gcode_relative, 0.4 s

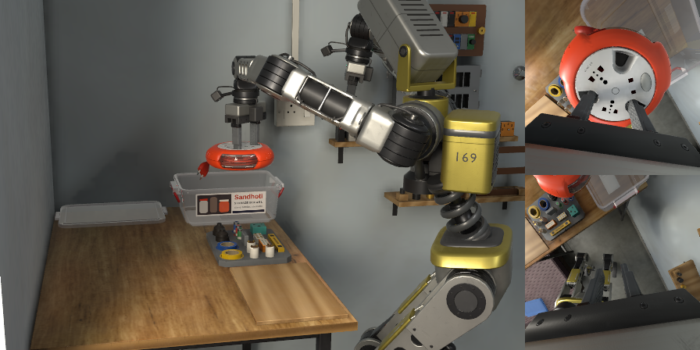R 268 -181 323, 16 5 -99, 26 -96 0, 30. L 497 -34 220, 0 -1 -100, -31 -95 1, 54. Base. Camera -221 1736 594, 35 -91 -23, -93 -36 1

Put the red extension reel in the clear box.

T1 G91 G1 X-0.4 Y-0.5 Z0.0
T2 G91 G1 X0.3 Y-0.3 Z0.1 A0.0 B0.0 C0.0 S49.2
M100 (base) 78.0 -6.1 -8.7
